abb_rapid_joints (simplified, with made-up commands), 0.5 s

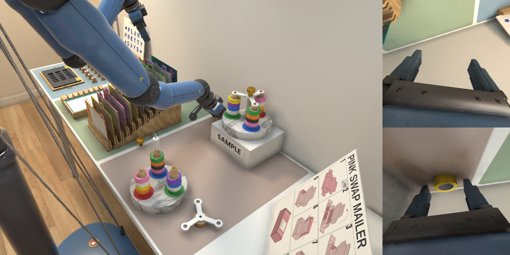R joints -18 29 44 -14 -39 24, 686 -59 884, 59 2 -81, -4 100 0, 67. L joints 15 20 115 0 -108 -40, 574 350 1165, 44 11 -89, 36 89 29, 94. Torso joints 832. Base. Camera -50 -795 1573, 50 64 -58, 79 -61 1
T_ROB_R: MoveAbsJ [-17.6,28.6,44.1,-14.3,-38.6,23.9], v10, fine, tool0;
T_ROB_R: g_MoveTo 66.7;
T_ROB_L: MoveAbsJ [15.3,20.1,114.6,0.4,-107.8,-40.1], v10, fine, tool0;
T_ROB_L: g_MoveTo 94.0;
Set_torso [831.7];
Set_base [0.0,0.0,0.0];

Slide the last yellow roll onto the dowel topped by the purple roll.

T_ROB_R: MoveAbsJ [-17.6,29.1,42.4,-14.6,-37.6,24.3], v20, fine, tool0;
T_ROB_R: g_MoveTo 55.7;
Set_base [0.0,-0.1,0.0];
